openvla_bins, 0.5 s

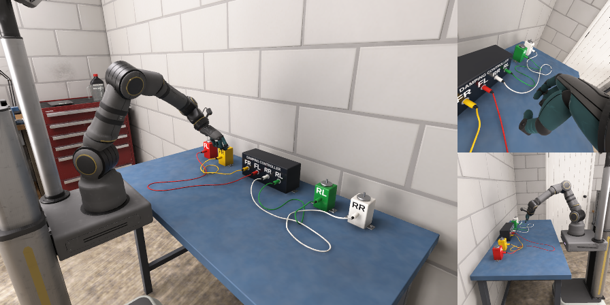R -29 -12 1068, 30 79 53, 63 26 -73, 15, tips 14 20 91, 14 58 92, 6 37 62. Base. Camera 526, -2 -94 -34

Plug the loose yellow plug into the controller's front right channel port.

done
